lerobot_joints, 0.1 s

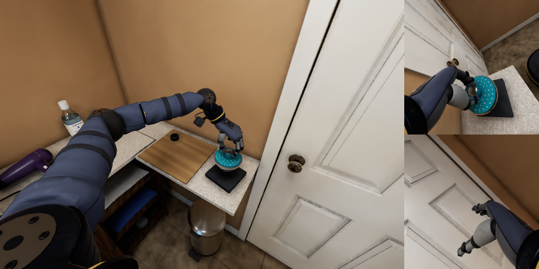R joints 30 33 15 137 5 -78 101, 518 -396 474, 98 22 2, 21 -96 18, 96, tips 15 -12 123, 21 106 124, 4 106 125, -13 107 122, -28 104 102. L joints 80 50 -80 82 112 -68 -54, 575 221 147, 1 0 -100, -19 98 0, 21, tips 16 -30 124, 24 -66 125, 6 -65 125, -10 -43 56, -22 -42 51. Torso joints 722. Base. Head 33 38. Camera 122 48 596, 66 43 -61, 55 -84 0
{"right_j1.pos": 30.3, "right_j2.pos": 33.1, "right_j3.pos": 14.9, "right_j4.pos": 137.0, "right_j5.pos": 4.6, "right_j6.pos": -78.2, "right_j7.pos": 101.3, "right_grip.pos": 100, "right_thumb_x.pos": 15.0, "right_thumb_y.pos": -12.0, "right_thumb_z.pos": 123.1, "right_index_x.pos": 21.1, "right_index_y.pos": 105.7, "right_index_z.pos": 124.2, "right_middle_x.pos": 4.0, "right_middle_y.pos": 106.3, "right_middle_z.pos": 125.3, "right_ring_x.pos": -12.5, "right_ring_y.pos": 106.7, "right_ring_z.pos": 121.6, "right_little_x.pos": -28.1, "right_little_y.pos": 104.4, "right_little_z.pos": 102.2, "left_j1.pos": 80.1, "left_j2.pos": 50.5, "left_j3.pos": -80.0, "left_j4.pos": 82.0, "left_j5.pos": 112.1, "left_j6.pos": -67.5, "left_j7.pos": -53.8, "left_grip.pos": 21, "left_thumb_x.pos": 16.0, "left_thumb_y.pos": -29.6, "left_thumb_z.pos": 124.3, "left_index_x.pos": 23.5, "left_index_y.pos": -65.7, "left_index_z.pos": 124.9, "left_middle_x.pos": 6.3, "left_middle_y.pos": -64.6, "left_middle_z.pos": 124.9, "left_ring_x.pos": -9.8, "left_ring_y.pos": -43.1, "left_ring_z.pos": 55.8, "left_little_x.pos": -21.7, "left_little_y.pos": -41.5, "left_little_z.pos": 50.7, "t1.pos": 721.8, "forward.pos": 0.0, "left.pos": 0.0, "turn_left.pos": 0.0, "pan.pos": 33.1, "tilt.pos": 37.8}

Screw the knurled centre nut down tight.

{"right_j1.pos": 30.1, "right_j2.pos": 33.1, "right_j3.pos": 15.1, "right_j4.pos": 137.0, "right_j5.pos": 4.7, "right_j6.pos": -78.1, "right_j7.pos": 101.3, "right_grip.pos": 100, "right_thumb_x.pos": 14.9, "right_thumb_y.pos": -12.0, "right_thumb_z.pos": 123.1, "right_index_x.pos": 21.1, "right_index_y.pos": 105.6, "right_index_z.pos": 124.3, "right_middle_x.pos": 3.9, "right_middle_y.pos": 106.3, "right_middle_z.pos": 125.3, "right_ring_x.pos": -12.6, "right_ring_y.pos": 106.7, "right_ring_z.pos": 121.6, "right_little_x.pos": -28.2, "right_little_y.pos": 104.3, "right_little_z.pos": 102.2, "left_j1.pos": 80.2, "left_j2.pos": 40.7, "left_j3.pos": -77.4, "left_j4.pos": 66.5, "left_j5.pos": 117.2, "left_j6.pos": -87.5, "left_j7.pos": -82.9, "left_grip.pos": 6, "left_thumb_x.pos": 16.1, "left_thumb_y.pos": -43.1, "left_thumb_z.pos": 120.4, "left_index_x.pos": 22.6, "left_index_y.pos": -59.7, "left_index_z.pos": 123.3, "left_middle_x.pos": 6.1, "left_middle_y.pos": -59.0, "left_middle_z.pos": 122.9, "left_ring_x.pos": -10.0, "left_ring_y.pos": -42.5, "left_ring_z.pos": 56.0, "left_little_x.pos": -21.0, "left_little_y.pos": -40.7, "left_little_z.pos": 51.1, "t1.pos": 721.9, "forward.pos": -0.1, "left.pos": 0.0, "turn_left.pos": 0.0, "pan.pos": 33.1, "tilt.pos": 37.7}
